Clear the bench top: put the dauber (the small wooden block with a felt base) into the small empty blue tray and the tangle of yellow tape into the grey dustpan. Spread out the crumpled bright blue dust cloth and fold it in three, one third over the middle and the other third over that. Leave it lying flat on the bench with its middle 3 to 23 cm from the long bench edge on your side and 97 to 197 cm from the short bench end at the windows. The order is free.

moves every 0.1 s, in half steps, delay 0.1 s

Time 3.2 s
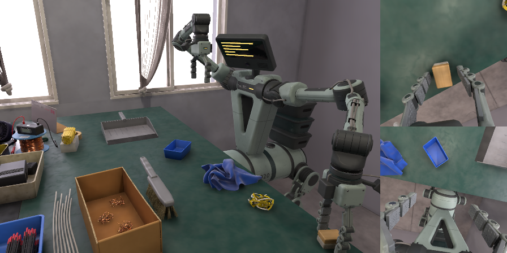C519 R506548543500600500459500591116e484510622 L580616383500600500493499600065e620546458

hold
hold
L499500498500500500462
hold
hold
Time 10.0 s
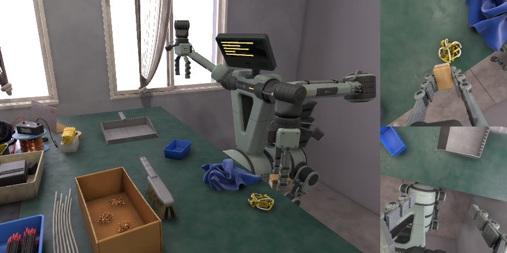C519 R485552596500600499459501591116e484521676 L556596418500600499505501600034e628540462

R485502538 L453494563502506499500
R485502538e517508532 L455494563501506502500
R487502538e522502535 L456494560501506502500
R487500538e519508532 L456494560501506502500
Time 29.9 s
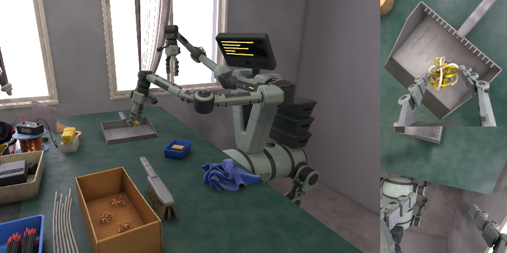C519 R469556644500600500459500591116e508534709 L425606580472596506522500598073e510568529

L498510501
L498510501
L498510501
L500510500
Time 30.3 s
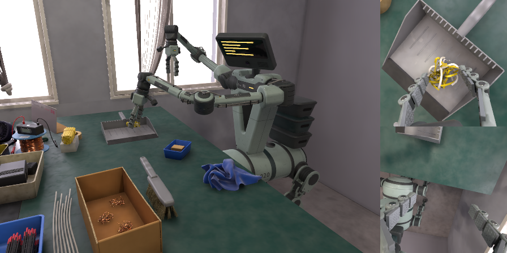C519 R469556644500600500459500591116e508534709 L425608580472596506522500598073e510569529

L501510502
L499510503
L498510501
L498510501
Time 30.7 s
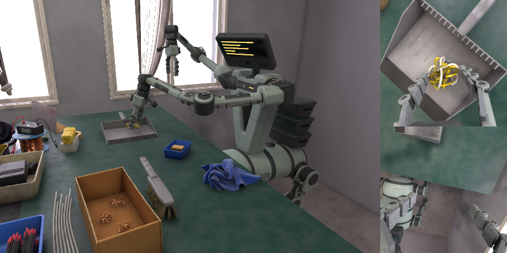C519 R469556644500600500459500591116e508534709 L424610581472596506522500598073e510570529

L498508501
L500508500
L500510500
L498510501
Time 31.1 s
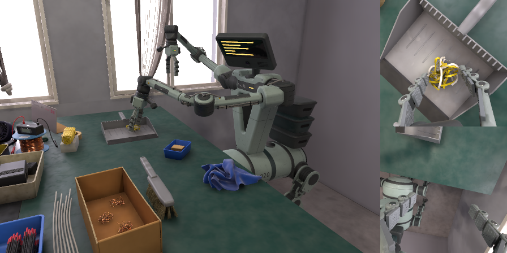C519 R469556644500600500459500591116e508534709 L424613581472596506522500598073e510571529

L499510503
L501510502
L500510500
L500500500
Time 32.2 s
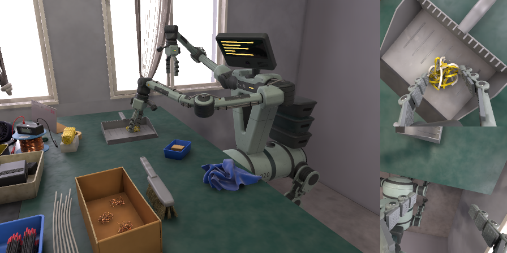C519 R469556644500600500459500591116e508534709 L424614581472596506522500598073e510573530

hold
hold
hold
hold
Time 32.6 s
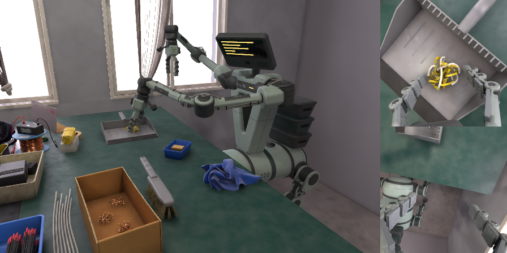C519 R469556644500600500459500591116e508534709 L424614581471596506522500598098e510573530

hold
hold
L506484498
L511464496
L517440494
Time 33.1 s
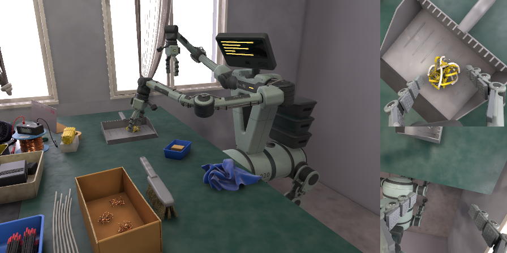C519 R469556644500600500459500591116e508534709 L425612581472596506522500598098e510571528

L524426490
L537432478501496497500
L547446462501492496500
L553466443502490493500
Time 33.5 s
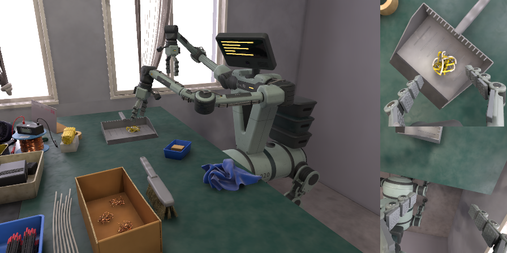C519 R469556644500600500458500591116e508534709 L430599578471596506520500598098e510567524

L559484429501488491500e522506426
L563492423503484489500e530498417
L564492425503484489500e535474413
L566492424501484489500e541468413
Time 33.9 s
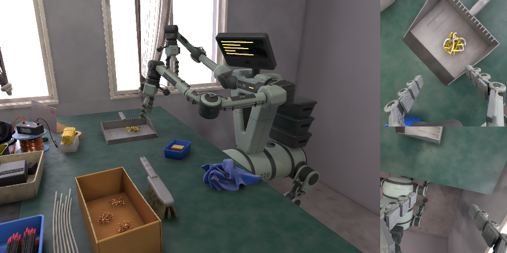C519 R469556644500600500459501591116e508534709 L443593564475597505511498599098e515567507

L570492423501484489500e546468416
L570494423503484489500e554466420
L568494424503486489500e558466425
L568494424503486489500e558478433
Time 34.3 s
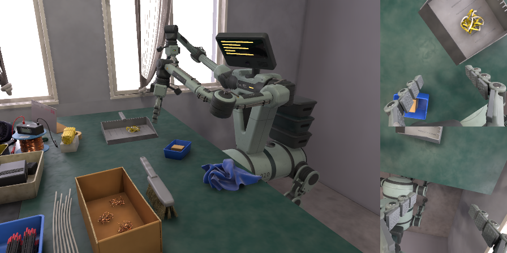C519 R469556644500600500459501591116e508534709 L460591545481598503497496600098e530559484

L570492423503486489500e565476435
L572498422501486489500e568484438
L572504422499488490500e568496444
L570506425499488490500e573500447
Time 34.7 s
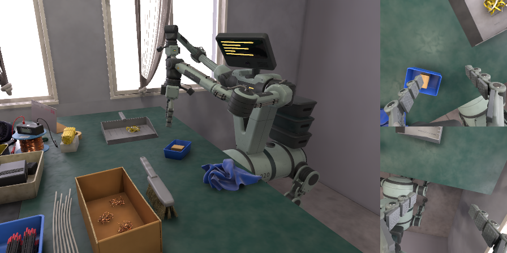C519 R469556644500600500458501591116e508534709 L473590530487599503488495599098e541556473

L570506425499488492500e579486451
L569504427499490492500e579484458
L570502425499490490500e578496462
L568506425499488490500e578508467
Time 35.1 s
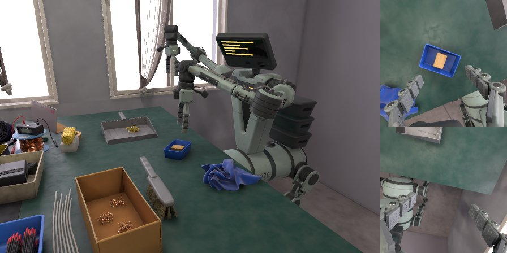C519 R469556644500600500459501591116e508534709 L491591512492600502478497598098e563554460

L567508428499488492500e576506474
L564506431499490492500
L561504434499490492500
L547504449500492494500
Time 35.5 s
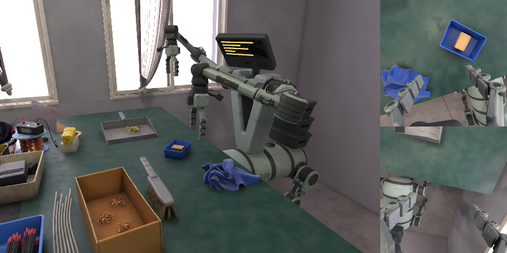C519 R469556644500600500459500591116e508534709 L504592498497600501471498596098e576556456

L531504467498496494500
L515502482499498496500
hold
hold
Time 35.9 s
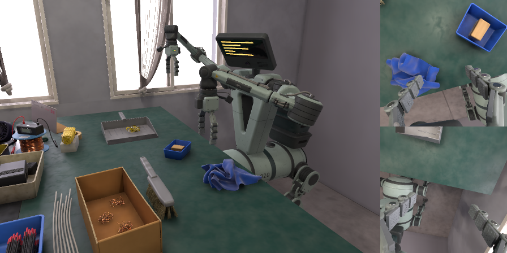C519 R469556644500600500459500591116e508534709 L511593490500600501467499594098e585557454

hold
L500500500
hold
R501502491500496500500 L501500497
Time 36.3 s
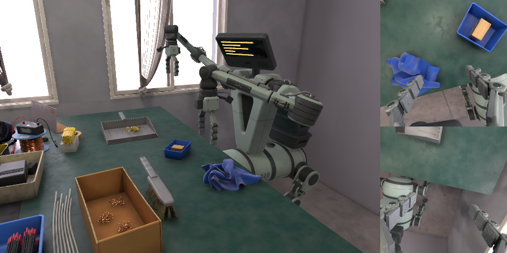C519 R469556644500600500459500591116e508534709 L511593490500600501467499594098e584557454

R505504475498492501500e489496491 L504500494
R511506455497484499495e479496486 L511500490500502500496
R515510434496476499500e473486475 L517502486
R518516419496470499492 L520502483500504500492
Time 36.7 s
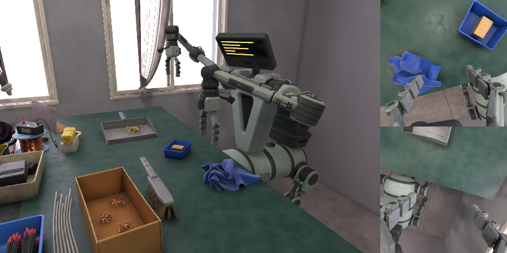C519 R471558634500600498448502585116e504532705 L514593488500600501468499595098e588557454

R519518410495468497500 L523500480500504500500
R519518408493468498500 L525500479500504500489
R519518408491468499495 L525502481500504500500
R519518408491466499493e476462451 L525500481500504500497
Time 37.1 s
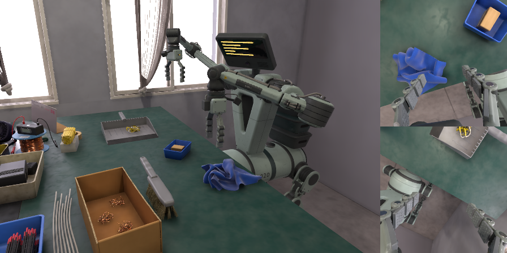C519 R476562614503600495429505570104e497524695 L519593484500600501471499596087e594558453

R518514406493466498500 L524500482499504498500
R518512406493466498497 L524500482499504498497
R518516406491466499500 L524500482500504500500
R519516408491468499496e472478433 L524500482500504500496
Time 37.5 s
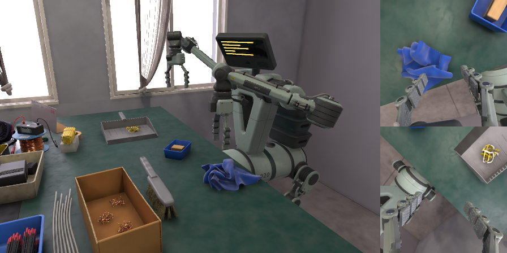C519 R480565593506600492413509548098e490516681 L524593479500600500474500597081e601558453

R517514408491468499500e475478428 L524500482
R514514407491468499497e472484425 L524500482500502500497
R514516407492466501500e471490423 L522498483500504500500
R517516408492466501496e474496420 L522500483500504500496
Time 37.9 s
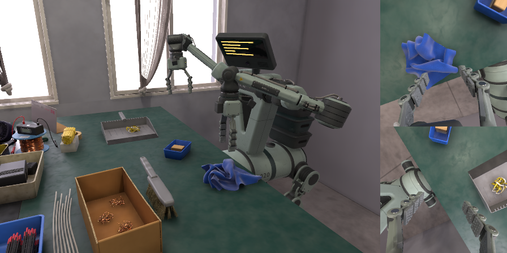C519 R483568575509599490405511528091e486513669 L529593476500600500476500597074e606559454

R519518410493468498500e477500421 L522502483500504500500
R522518413491468499497e480504425 L522502483500504500500
R524516417489468499500e482508432 L520502485500504500500
R522516419487468500497e485514435 L521504487499504498497
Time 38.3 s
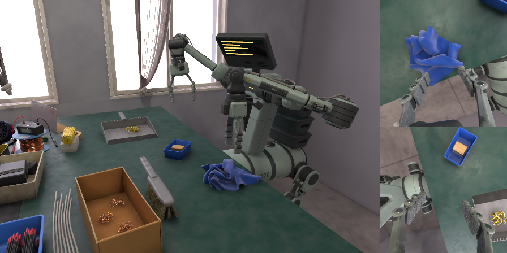C519 R488572556513598488401513502084e481512651 L534593472500600500479499598070e612559455

R523518421487468500500e487516439 L520504489
R524518423487468500496e487520439 L519504488500502500500
R524518423487468500500e489520439 L519502488500504500500
R524520423487468500497e492524437 L519504488500504500496
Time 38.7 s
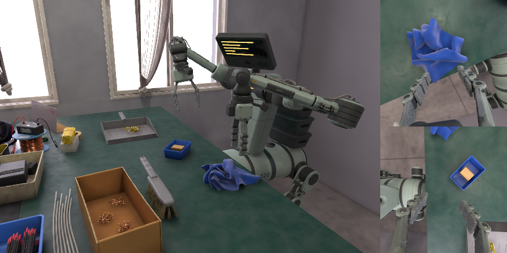C519 R494576537518597483405513473077e477517632 L539594469500600500482500598067e618560456

R524522423487470500500e494528435 L517504488500504500500
R524522423487470498497e496528436 L517504488
R524520423487468498500e500528435 L518504490500502500500
R526520424487468500496e503534432 L519506488500504500497
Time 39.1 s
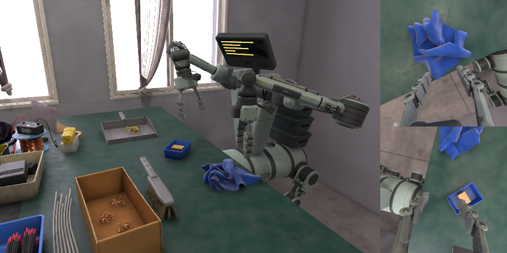C519 R500581520524595480414511450071e476523616 L543595467500600500484500599063e623560457

R526518424487468500500e508534432 L519504488500504500500
R524518425487468500497e512532433 L519504488500504500500
R527520426487470500500e516534432 L520504489
R527524426487470500497e520536433 L520506489500502500496
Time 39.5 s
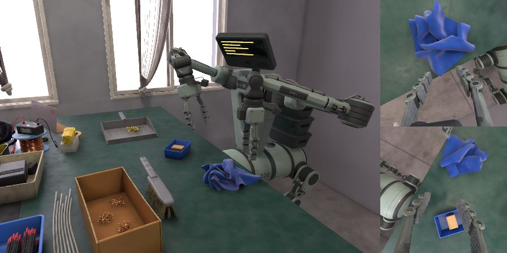C519 R505585505529593479427507432064e478529605 L546596464500600500487500599060e627560459

R525528429487472500500 L518508490500504500500
R526538437489476499500 L516518491
R526554450492482501500 L510530493
R520556464494488500500 L507532496
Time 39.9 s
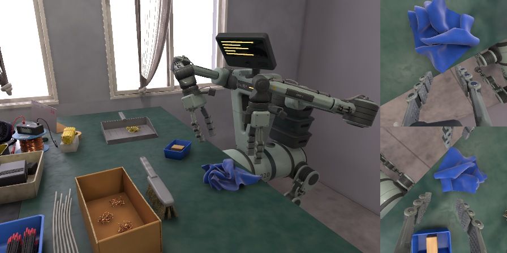C519 R512594489535591478444502417061e484541587 L550600462500600500489500599056e633561461

R514546479496492501500e508526480 L504528499
R507530489498496501500e506510492 L503518501
R504512494
L500500500
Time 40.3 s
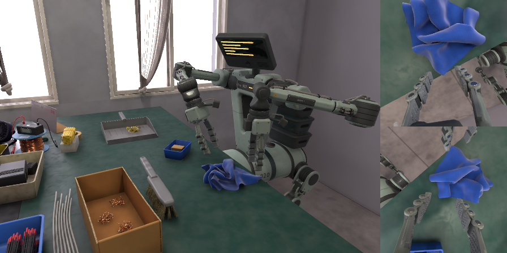C519 R515601486536591478448501415061e486544584 L551604462500600500489500599056e634561462

hold
hold
hold
R502508499 L500506500500502500497
R505518496500500500495 L500514500500504500494
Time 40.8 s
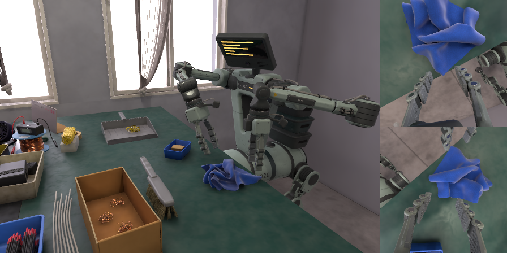C519 R515601486536591478447500415061e486544584 L551604462500600500489500599056e634561462

R510528491 L500524500500506500500
R513534487500500500492 L499530498500508500489
R515540489 L497532499500510500500
R514540491498500501493 L497532499500510500500
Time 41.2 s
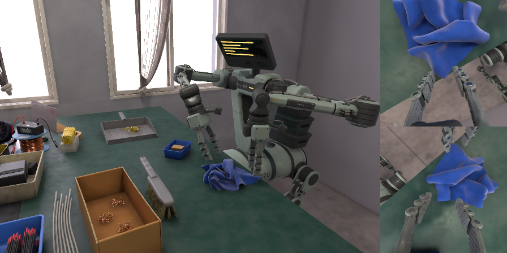C519 R517608484536591478447501415054e487548582 L551610462500600500494500600045e635561462

R508530493 L499526498500508500500
R505520496500500500500 L501516497500504500500
R504510499 L500508500
L501504502500500500497
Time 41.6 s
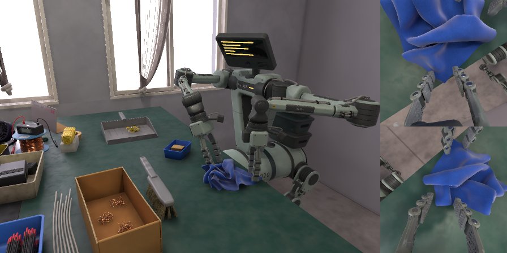C519 R519614483536591478448500415051e487552580 L550614461500600500499500600045e635561462

hold
L500500500
hold
hold
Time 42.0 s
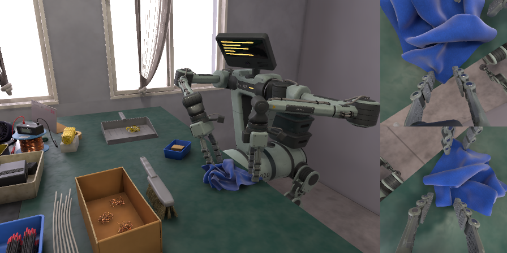C519 R519614483536591478448500415052e487552580 L550615461500600500499500600042e635561462

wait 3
L500504500
L500506500
L500506500
L500506500
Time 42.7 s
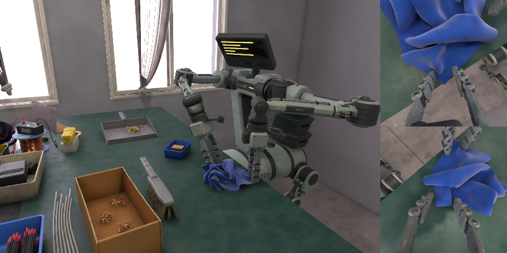C519 R519614483536591478448500415052e487552580 L550616461500600500499500600042e635561462

L500506500
hold
L500506500
hold
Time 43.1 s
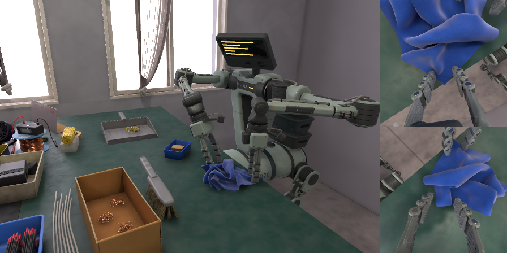C519 R519614483536591478448500415052e487552580 L550616461500600500499500600042e635561462

R499500498
L500506500502500499495
hold
hold
hold
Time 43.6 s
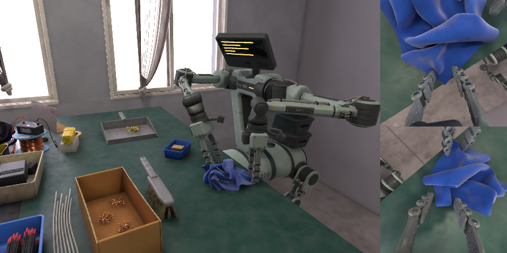C519 R519614483536591478448500415052e487552580 L550616461500600500499500600042e635561462

hold
hold
L501506502502500499494
hold
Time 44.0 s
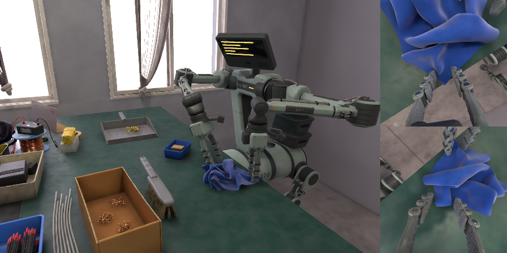C519 R519614483536591478448500415051e487552580 L550616461500600500499500600038e635561462

hold
hold
L501506502500500500494
hold
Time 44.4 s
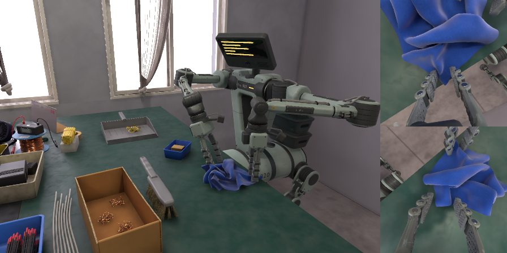C519 R519614483536591478448500415052e487552580 L550616461500600500499500600032e635561462

hold
hold
L501506502503500501494
hold
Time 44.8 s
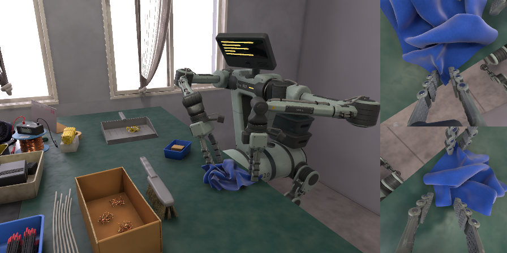C519 R519614483536591478448500415051e487552580 L550616461500600499499501600027e635561462

hold
hold
L501506502502500499495
hold
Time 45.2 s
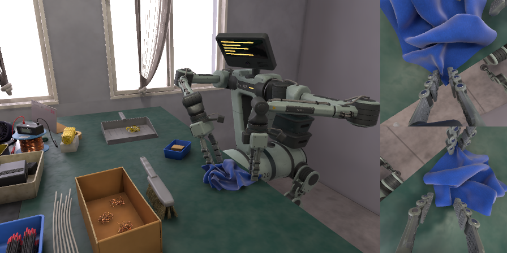C519 R519614483536591478448500415051e487552580 L551616461500600500499500600017e636561462

hold
hold
L501506502502500499494
hold
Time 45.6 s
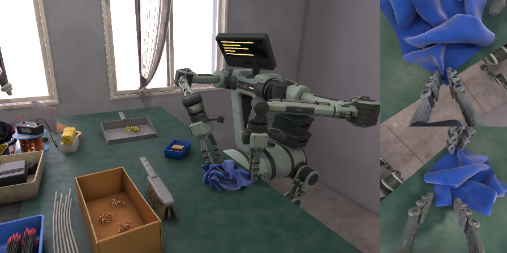C519 R519614483536591478448500415051e487552580 L551616461500600500499500600012e635561462

hold
hold
L500506500500500500497
L500506500500500500497
L499506503500500500497
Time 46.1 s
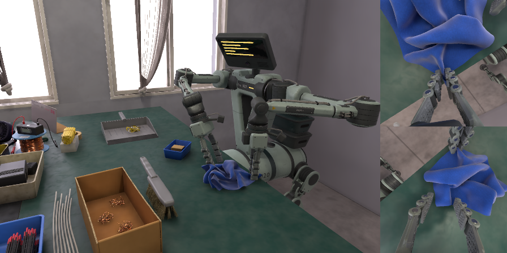C519 R519614483536591478448500415051e487552580 L551616461500600500499500600007e635561462

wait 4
L501506502
hold
hold
hold
